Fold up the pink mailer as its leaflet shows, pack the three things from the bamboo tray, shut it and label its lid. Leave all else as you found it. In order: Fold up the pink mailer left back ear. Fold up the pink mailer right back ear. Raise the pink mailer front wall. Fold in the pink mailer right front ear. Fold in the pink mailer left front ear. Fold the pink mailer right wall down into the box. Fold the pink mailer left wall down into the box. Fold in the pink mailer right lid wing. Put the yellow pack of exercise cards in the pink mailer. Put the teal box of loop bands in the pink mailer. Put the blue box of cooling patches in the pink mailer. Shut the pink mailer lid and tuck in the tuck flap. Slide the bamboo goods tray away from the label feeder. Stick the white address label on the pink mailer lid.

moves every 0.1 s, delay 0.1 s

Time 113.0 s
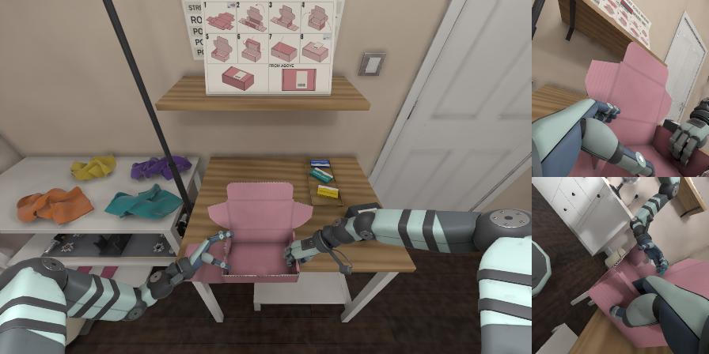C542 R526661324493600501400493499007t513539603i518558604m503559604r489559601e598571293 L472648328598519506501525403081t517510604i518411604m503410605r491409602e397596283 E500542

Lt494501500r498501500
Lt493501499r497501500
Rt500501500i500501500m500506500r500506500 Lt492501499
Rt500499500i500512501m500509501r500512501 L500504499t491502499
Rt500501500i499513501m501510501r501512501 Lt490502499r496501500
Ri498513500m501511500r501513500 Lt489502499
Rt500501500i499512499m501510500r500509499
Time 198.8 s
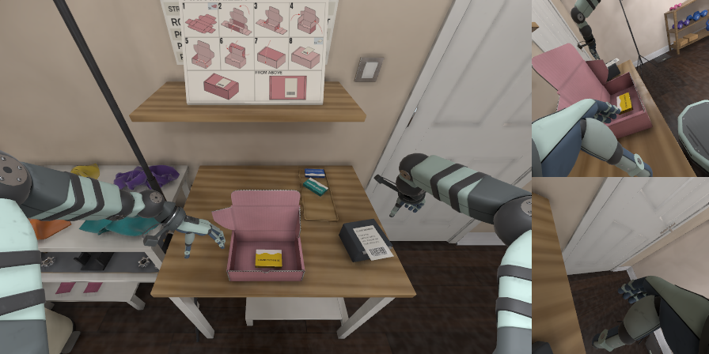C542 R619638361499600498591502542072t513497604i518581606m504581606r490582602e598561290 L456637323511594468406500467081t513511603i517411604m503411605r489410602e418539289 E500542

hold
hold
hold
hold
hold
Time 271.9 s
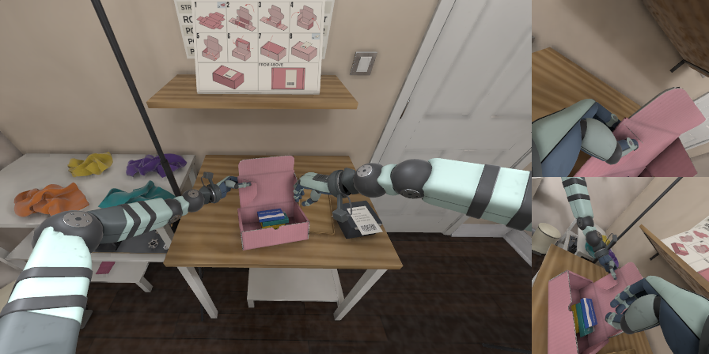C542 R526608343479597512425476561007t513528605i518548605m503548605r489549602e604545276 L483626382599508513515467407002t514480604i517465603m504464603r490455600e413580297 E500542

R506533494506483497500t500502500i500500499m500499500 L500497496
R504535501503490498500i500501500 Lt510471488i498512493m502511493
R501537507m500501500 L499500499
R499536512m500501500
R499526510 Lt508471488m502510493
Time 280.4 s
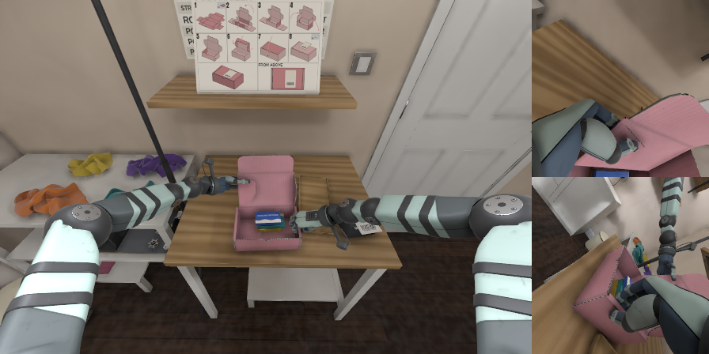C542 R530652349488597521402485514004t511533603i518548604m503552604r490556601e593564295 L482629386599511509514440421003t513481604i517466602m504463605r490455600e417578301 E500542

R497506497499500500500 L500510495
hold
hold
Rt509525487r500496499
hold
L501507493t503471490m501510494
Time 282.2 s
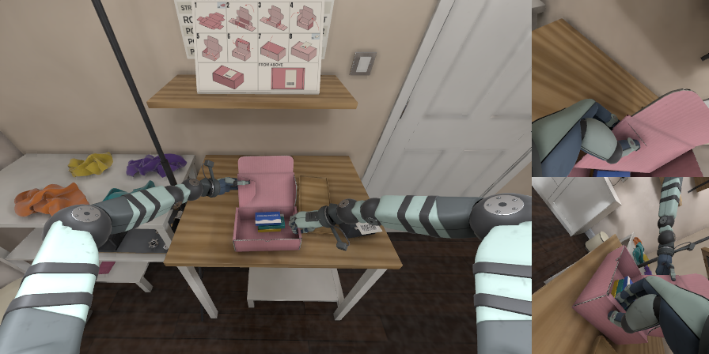C542 R530652348489597520402486514008t511530604i518550604m503553605r489556602e594564294 L482630386599510509513441421004t516482604i517467602m503464605r490455600e417578300 E500542

Rt501500500i500501500m500502500r500502500
R499495499t501498500i500504500m500504500r500504500 L501509494499500501500t499471490
R500484498t501490500i500508500m500508500r500507500
R500474496t502485500i500512501m500510501r500510500
R501470495t501483500i500514501m500512501r500512500
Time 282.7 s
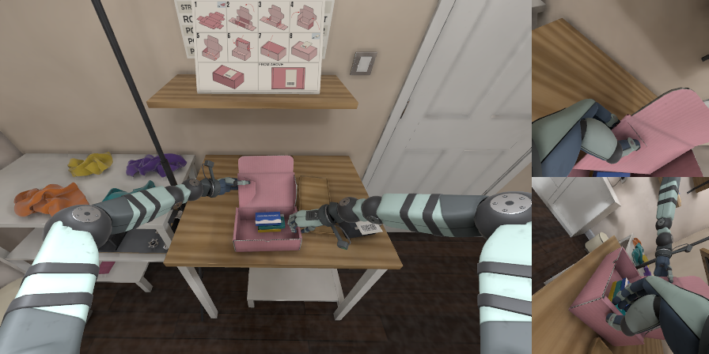C542 R530647347488597520402485514024t512522604i518557605m503561605r489564602e595560292 L482630385599510509513441421004t516482604i517466602m503464605r490455600e417578300 E500542

R499470497500502501500t501486500i500513500m500512500r500512500 Lt498471490
R492468504500510504500i500509500m500508500
R485466509499518507500m500503500r500503500
R481465511498522508500
R482467510498523508500t500499501m500499500r500498500e499492498 Lt497471490m501507496
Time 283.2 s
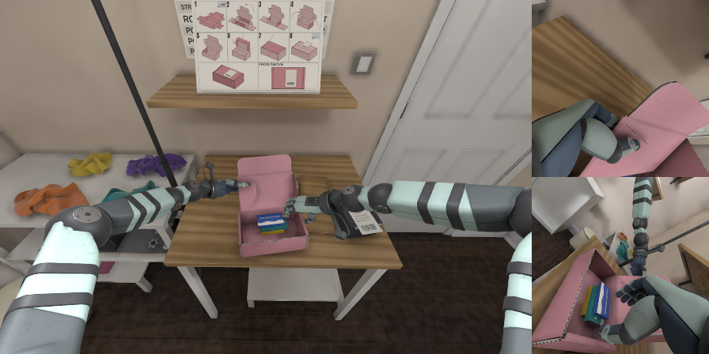C542 R526632349486597522407479531050t513508604i518570605m503572605r489575602e597553289 L482632385599510509513440421003t516481604i517467602m504465604r490455600e417579300 E500542

R481466510499523508500r500498500e497491499
R482467510499523508500r500497500
R482468511499522508500r500497500
R481469514499522508500
R478469518499522508500 Lt496471489
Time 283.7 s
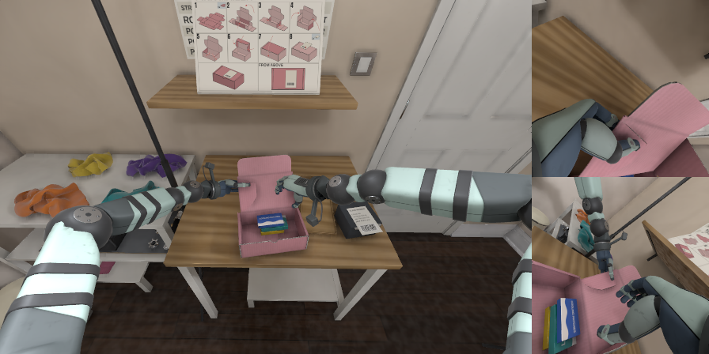C542 R515614356481595527435468568051t513508605i518571605m503571605r489571602e592546288 L482632385599510509514440421003t515481604i517467602m504465604r490455600e417579300 E500542

R475470522498522507500
R473471526498521507500
R472473530499521507500
R473475532499521507500 Lt495471489
R474477533499519507500
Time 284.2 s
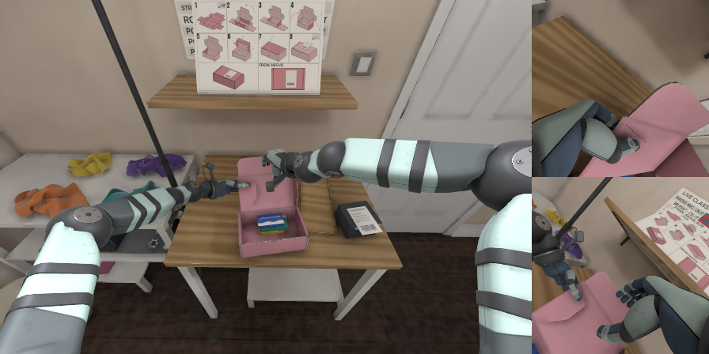C542 R501599371481593532470464588050t513508605i518571605m503571605r489571602e571539294 L483632385599510509513440421003t515481604i517467602m504465604r490455600e417579300 E500542

R479483535500513505500
R485489538500507503500
R490494541500503501500 L501503498
R494497536
R497499521 Lt494471490
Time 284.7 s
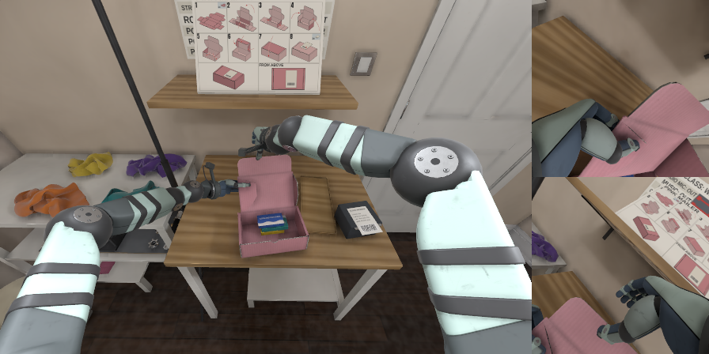C542 R493594389480592533484464592050t513508605i518571605m503571605r489571602e555543298 L483632385599510509513440421003t515481604i517467602m504465604r490455600e418579300 E500542

hold
hold
R502498498
L501502496502500501500
L501499493506500502500
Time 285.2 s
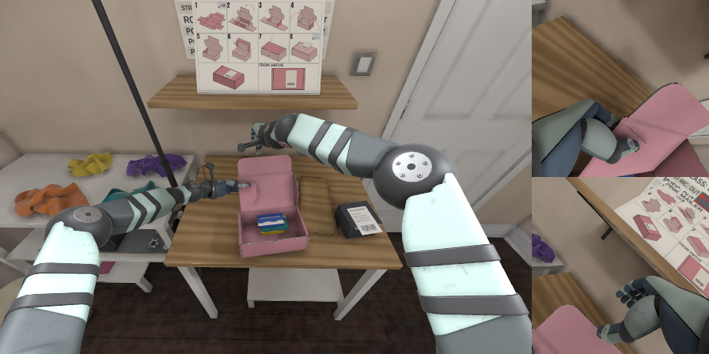C542 R492593393480592534484463591050t513508605i518571605m503571605r489571602e550546300 L483632384599510509513441421003t514482604i517467602m504466604r490455600e417579300 E500542

L501496490511500502500
L502495488513500502500
L502495487514500503500
L502495487514500503500
L502496488512500502500
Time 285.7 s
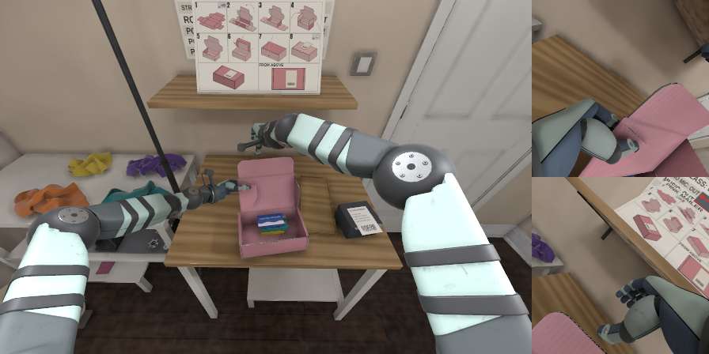C542 R492593393481592534484463591050t513508605i518571605m503571605r489571602e550546300 L483629379599512511515459410003t513482604i517467602m504465604r490455600e413577297 E500542

L501499492507500501500
L500500496503500501500
Lt495471490m501506496
L500501499
R501500499
R500504500501495500500 L500504498
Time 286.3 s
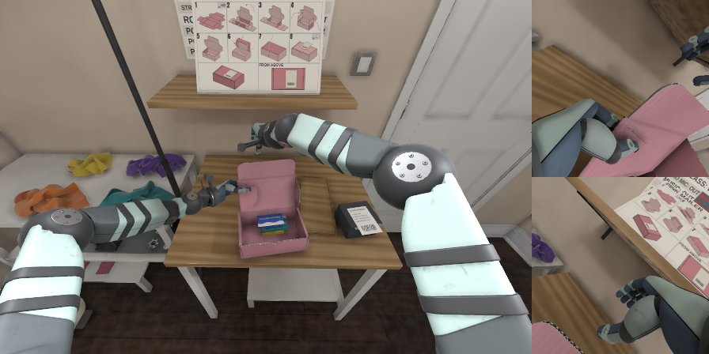C542 R492593393480592534484463591050t513508605i518571605m503571605r489571602e550546300 L484628378599512512515464408003t513482604i517467602m504465604r490455600e411577297 E500542

R499508501501489500500 L501507497
R500512500500491500500e508514506 L501510496
R501512498 L501512495
R502508494499500501500 L501512496
R503503489500502501500
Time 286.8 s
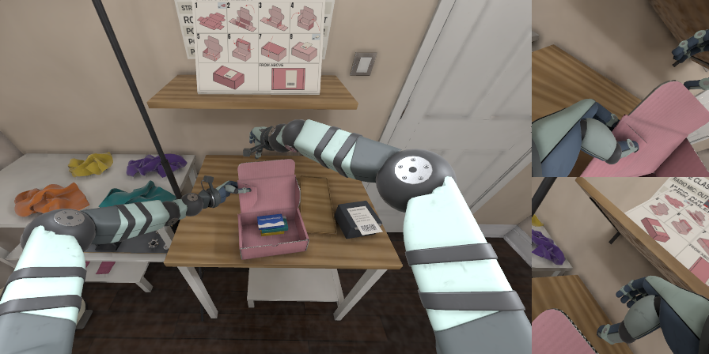C542 R492598393477592532474463589050t513508605i518571605m503571605r489571602e554549302 L484629378599511512515465407003t513482604i517467602m504466604r490455600e412578297 E500542

R504499485500503502500
R504498483499503502500 L501510497t495471489i497518487m501505497
R504500482499503502500 L500511498
R504503482499503501500t500498499 L500511499
R504507483499503501500t501496499 L500511500t503469489i498510494m501504497
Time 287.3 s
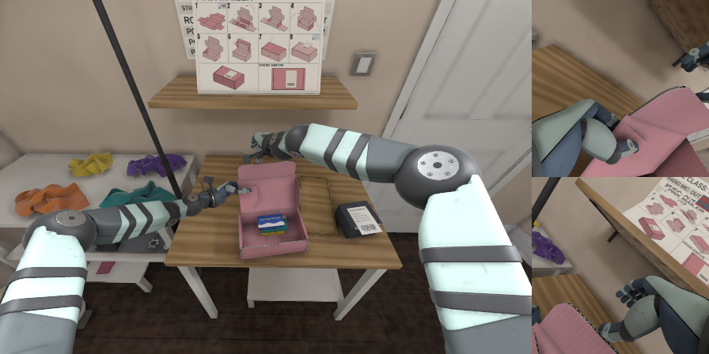C542 R493598386476591533480462590046t512512605i518571605m503571605r489571602e560545300 L484629378599510512515465407003t512483604i517468601m504467603r490455600e412578298 E500542

R504509486499503501500t501494500
R503508491499502501500t501491500
Rt501489500 Lt499470489i498512492m501505496
Rt501489500
Rt501489500
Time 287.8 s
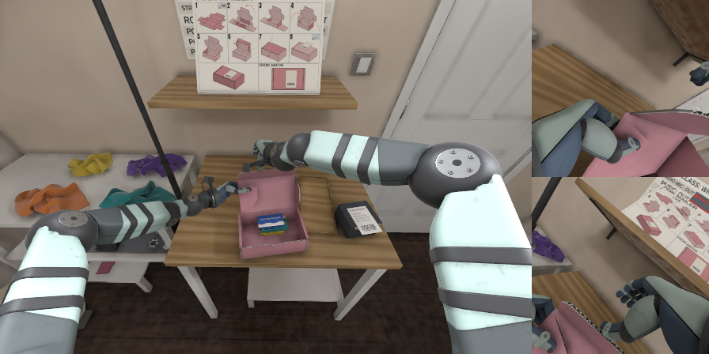C542 R494600381476591533484463591047t513512604i518571605m503571605r489571602e562545299 L484630378599511512515465407002t516481604i517466602m504466603r490455600e412579298 E500542

hold
Rt501491500
Lt497471489
Rt500492500
hold
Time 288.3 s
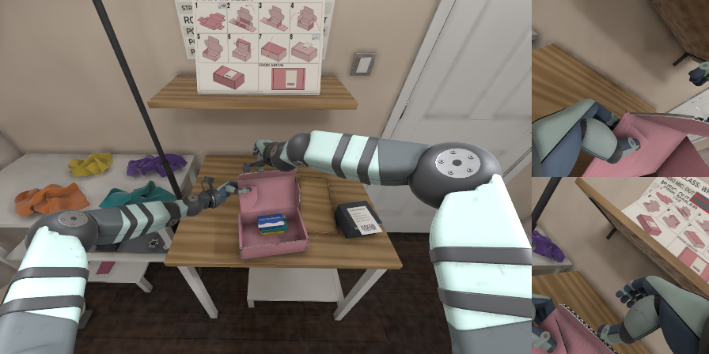C542 R494601381476591533484463591050t513508604i518571605m503571605r489571602e562545299 L484630378599511512515465407002t516481604i517466602m504466603r490455600e412579298 E500542

hold
L500508499t496471490
R500502498
R501505496499501500500
R501508493497501501500
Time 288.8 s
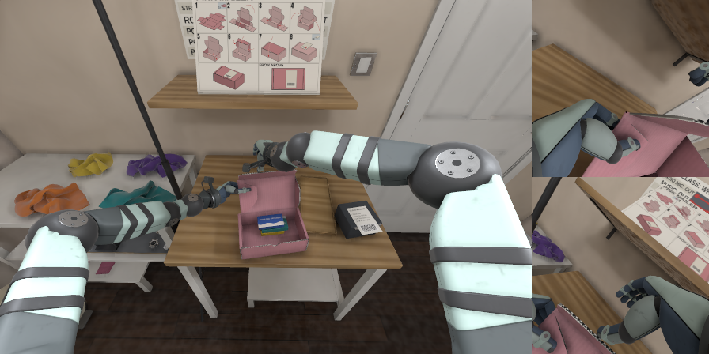C542 R494601381476591533484463591051t513507605i518571605m503571605r489571602e562545299 L484630378599511512515465407002t516481604i517466602m504466603r490455600e412579298 E500542

R501512492495502501500t501495499 Lt495471490i498513492
R501516493493502500500
R501519494490501499500
R501520496487500499500t501496500
R501520499485500499500 Lt494473490i498515491m501506496
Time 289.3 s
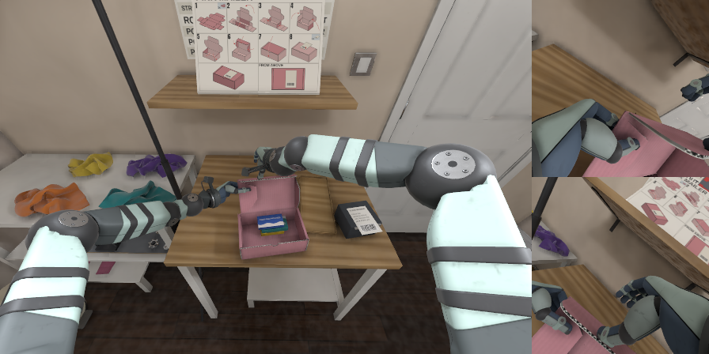C542 R495607377477595522486474596052t513506604i518571605m503571605r489571602e561546300 L483630379599511512515465407002t516480604i517465603m504465603r490455600e412579298 E500542

R500519500483499498500
R500518501483499498500t501498500
R500517502484499498500
R500515502484499499500t501499500
R500512502485498499500t500500501 Lt493473490
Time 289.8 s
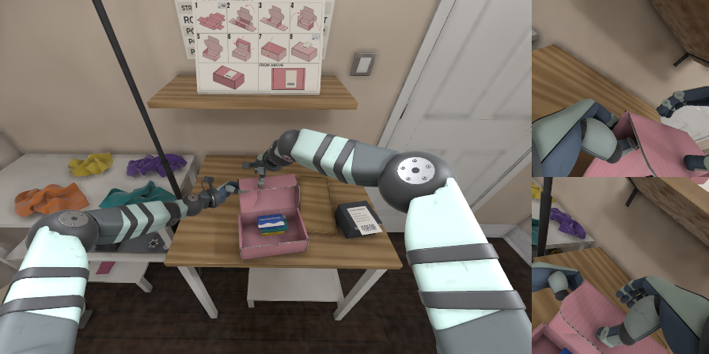C542 R495616377479598496485501599053t513505604i518571605m503571605r489571602e553551302 L483630379599511512515465408002t516480604i517466603m504465603r490455600e412579298 E500542

R500506501491498499500t500501501
hold
R501500499500500500500t500502500
hold
R501501499500500500500t501502500 L501507496501500502500t492473490
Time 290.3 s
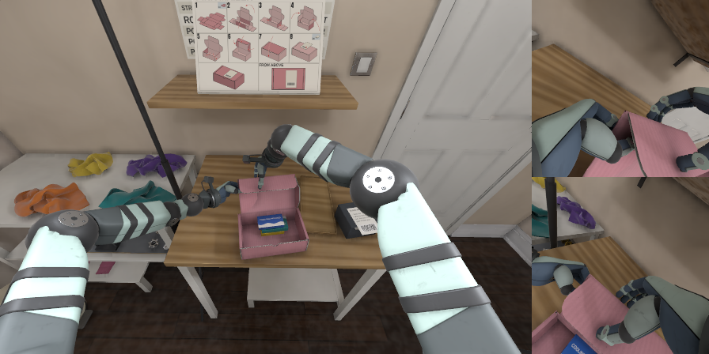C542 R495618377481596481483515597052t513506605i518571605m503571605r489571602e545555303 L483630379599511512515465408002t515480604i517465603m504465603r490455600e412579297 E500542

R501502496498499499500t501503500 L502504494505500502500
R501503493495498498500 L502501491510500503500
R502503492494498498500 L502499489513500503500t492473490i497516490
R502503492494498498500t500504500 L502497489514500503500
R502503491494498499500 L502497489514500503500
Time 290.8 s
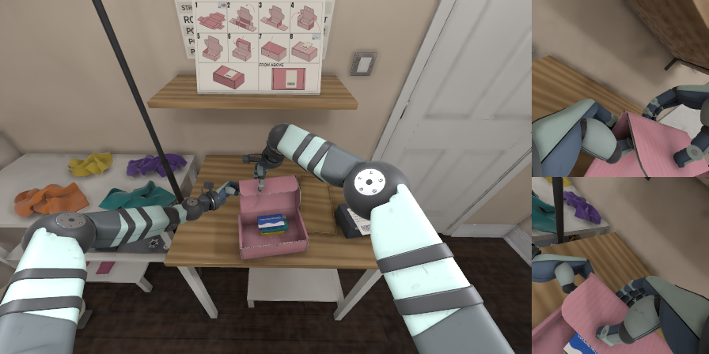C542 R495619373484595473481524595053t514505605i518571605m503571605r489571602e542555302 L484628376598512514516481403002t514480604i517465603m504465603r490455600e411580296 E500542

R502503490494499499500t499505499 L502496489515500502500
R503504489495499500500t499506499 L502495489515500502500e496513497
R503503489497500500500 L502495489514500502500e498510498
R503502492499500500500t499507500 L502496493509500502500e500506499
R502500496e500503501 L502497496504500501500e503503500
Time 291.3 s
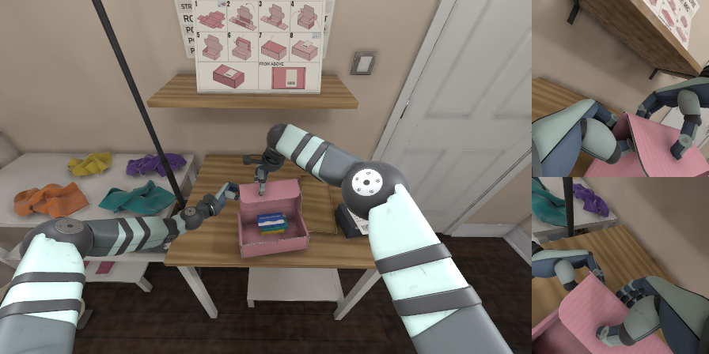C542 R495621368485592465480532593052t513506604i518571605m503571605r489571602e542555302 L485626371598512517516503401002t512480604i517465603m504465604r490455600e409583295 E500542

Rt499507500
Lt497475491m501509495
Rt499507500 Lt498476493i497515491m501508495
L501499498501500500500t499489498i499507497m501504498
Rt499508500 L501499496t501500500i500499500m499500500
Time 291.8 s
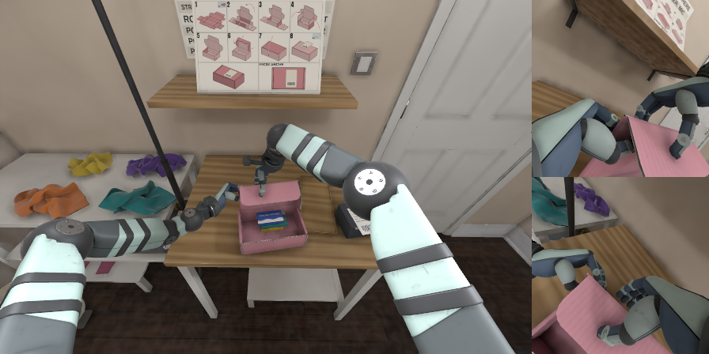C542 R495621368485592465480532592051t513507604i518571605m503571605r489571602e542555302 L485626371598512517517504401002t510480604i517466603m504464604r490455600e409583295 E500542

L501502491t500500499m499499500r500499500
Rt500508500 L501504485t500500499i500499500
Rt500508500 L501507485t500501500i500501500m500500499r500498500
Rt500509500 L501509490t500501500i500501500m500500498r500497500
L501511494t500504500i500497500m500496498r500493501
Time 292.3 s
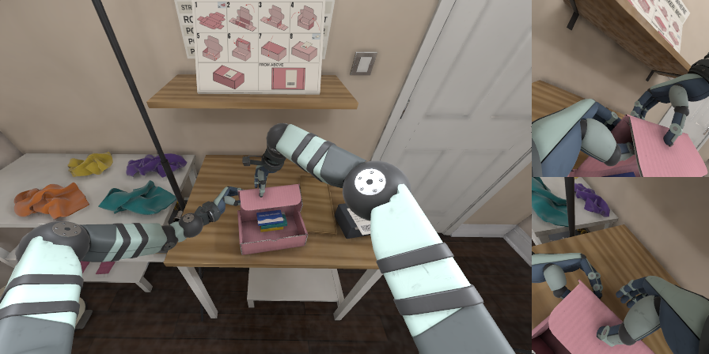C542 R495620368485592465479532592052t512506604i518571605m503571605r489571602e542555303 L484627367598511517517506402011t510483604i518460605m503458607r490454600e408583294 E500542

Rt500510500 L501512495t501505500i501488500m500490498r500491501
Rt500511500 L499510495t502507500i500480498m501480499r500488501
L495506494t503509500i500477496m501480497r500490501
Rt500510500 L490502494t503512500i499477496m502482498r500489501
L487500495t502512500i499487500m500490500r500488501
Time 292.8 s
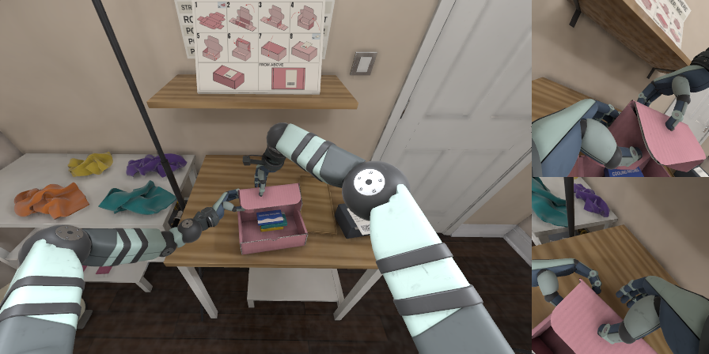C542 R496620368485592465480532593049t513509605i518571605m503571605r489571602e542555303 L483631365598512517516505401043t512492604i518438603m503436604r490440602e407585294 E500542

L483499495t500509500i500492502m500492501r500487500
R501502499 L479499494t499507500i500495502m499493501r500486500
R502507492503501498500t499506500 L475500493t499508500i500493502m500491501r500487500
R503512483506501495500t499505500 L471500492t500508499i500493501m500490501r500488500
R503514478512501495500 L476501494503502508500t500505499i500492500m500489500r500489500
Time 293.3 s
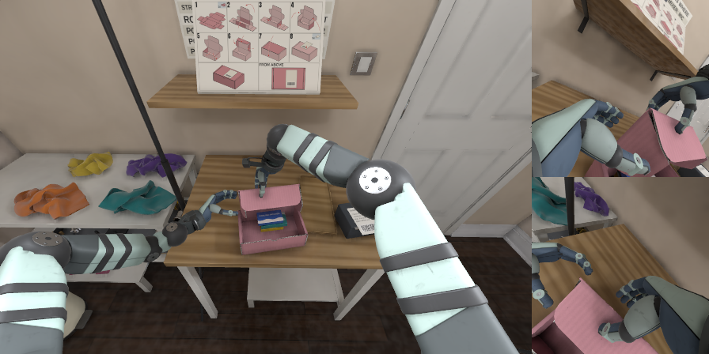C542 R496622365488594468481530594049t513509605i518571605m503571605r489571602e546553303 L470631361598512517517505402075t513509604i518421605m503421605r490418603e400584288 E500542

R503513478517501496500t499505500 L485503498507504518500i500490499m500490500
R503513480519500500500 L492505502509506525500
R503513482520498503500t500506500 L494506503510506527500
R503512482519497506500 L493505502510506527500
R503511482519498507500t500503499 L493504500510506527500
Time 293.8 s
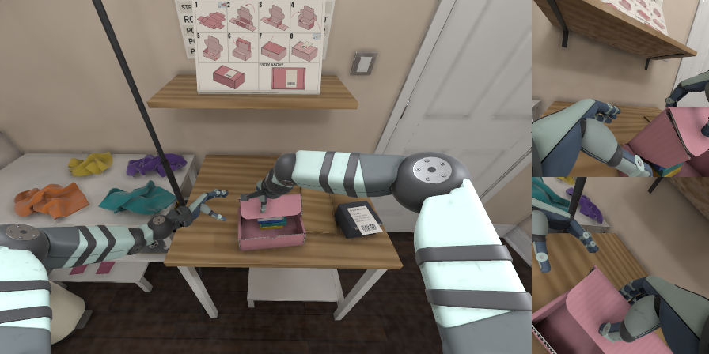C542 R497628357489599496480502598047t512511605i518571605m503571605r489571602e559550302 L464634361589544513503522402081t513510603i518411604m503411605r490410602e399576287 E500542

R503513482519498508500t500502499 L493503500510506527500
R503515483518497509500t500500499 L493503501510506527500
R503511488512498507500i500499500 L493503502510506527500
R503505494t500499500 L493502502510507527500
R501501498502500502500 L493501501510507527500e512478503
